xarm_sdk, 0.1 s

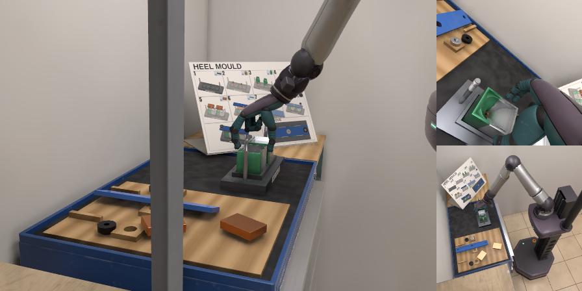R 513 -252 94, 1 -2 -100, 100 4 1, 68, tips 15 5 124, 24 88 125, 7 89 126, -10 41 63, -22 40 57. Base. Camera 253 762 357, 32 -91 -25, -94 -34 3
arm.set_servo_cartesian([512.5, -252.1, 93.6, 179.4, 0.9, 92.5])
arm.set_gripper_position(602)
arm.move_thumb(15.3, 5.2, 124.4)
arm.move_index(24.1, 87.8, 125.4)
arm.move_middle(6.8, 88.6, 125.6)
arm.move_ring(-9.8, 41.5, 63.5)
arm.move_little(-21.8, 40.1, 57.0)
base.move(0.0, 0.0, 0.0)

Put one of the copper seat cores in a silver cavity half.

arm.set_servo_cartesian([516.9, -225.7, 130.7, 178.9, 0.8, 89.0])
arm.set_gripper_position(596)
arm.move_thumb(15.3, 5.1, 124.4)
arm.move_index(24.1, 88.4, 125.3)
arm.move_middle(6.8, 88.4, 125.6)
arm.move_ring(-9.8, 40.9, 65.1)
arm.move_little(-21.7, 39.9, 57.9)
